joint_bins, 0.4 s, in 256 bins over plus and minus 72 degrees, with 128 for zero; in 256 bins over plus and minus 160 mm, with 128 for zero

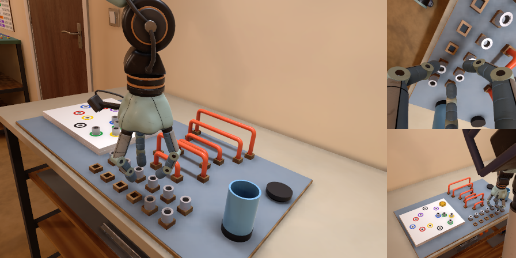R joints 28 11 124 8 37 -35, 326 -177 87, 2 1 -100, 100 1 2, 41, tips 0 -28 146, 25 14 146, -25 14 146. Torso joints 256. Base. Camera 51 -501 362, 72 57 -40, 65 -75 9

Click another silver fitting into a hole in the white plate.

134 133 128 129 123 121 74 128 128 128 128 128 128 128 128 128 128 128 128 128
